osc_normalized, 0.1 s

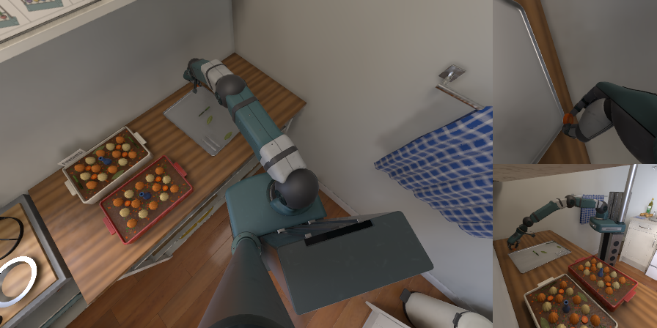R 825 237 67, 31 -29 -91, 68 73 0, 10, tips 15 29 124, 15 63 125, 6 44 66. Base. Camera -5 159 790, 35 -9 -93, -25 -97 0

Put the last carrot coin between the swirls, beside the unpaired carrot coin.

[-0.063, 0.040, 0.096, -0.006, 0.001, 0.021, 1.00, 0.000, 0.000, 0.000, 0.000, 0.000, 0.000, 0.000, 0.000, 0.000, 0.000, 0.000, 0.000]
